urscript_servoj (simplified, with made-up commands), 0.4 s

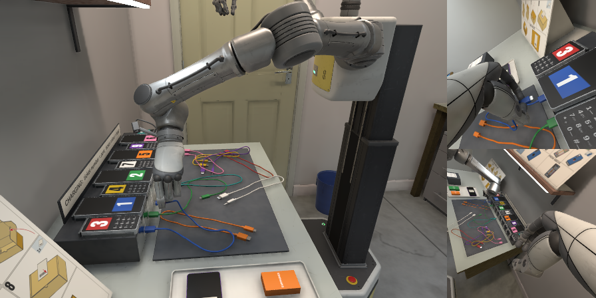R joints -26 136 63 114 142 -55 12, 477 -166 519, -12 12 -99, 72 69 0, 23, tips 15 31 134, 25 70 135, 6 71 135, -11 71 131. L joints 82 65 -106 67 -108 79 -55, 652 546 83, 5 7 -100, 16 -99 -6, 0, tips 18 -41 122, 20 -62 123, 7 -49 68, -11 -47 60. Torso joints 770. Base. Camera 516 1117 487, -1 -91 -41, -100 1 0
right: servoj([-0.4452, 2.3764, 1.0983, 1.9887, 2.4800, -0.9568, 0.2124])
right: rq_move(198)
right: set_thumb([0.015, 0.031, 0.134])
right: set_index([0.025, 0.070, 0.135])
right: set_middle([0.006, 0.071, 0.135])
right: set_ring([-0.011, 0.071, 0.131])
left: servoj([1.4280, 1.1321, -1.8451, 1.1677, -1.8816, 1.3873, -0.9588])
left: rq_move(255)
left: set_thumb([0.018, -0.041, 0.122])
left: set_index([0.020, -0.062, 0.123])
left: set_middle([0.007, -0.049, 0.068])
left: set_ring([-0.011, -0.047, 0.060])
set_torso([0.770])
set_base([0.000, 0.000, 0.0000])

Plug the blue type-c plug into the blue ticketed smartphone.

right: servoj([-0.4440, 2.3758, 1.0983, 1.9898, 2.4798, -0.9571, 0.2134])
right: set_middle([0.006, 0.070, 0.135])
left: servoj([1.4188, 1.1187, -1.8403, 1.1470, -1.8864, 1.3709, -0.9660])
left: set_thumb([0.021, -0.063, 0.112])
left: set_index([0.023, -0.041, 0.110])
left: set_middle([0.007, -0.048, 0.068])
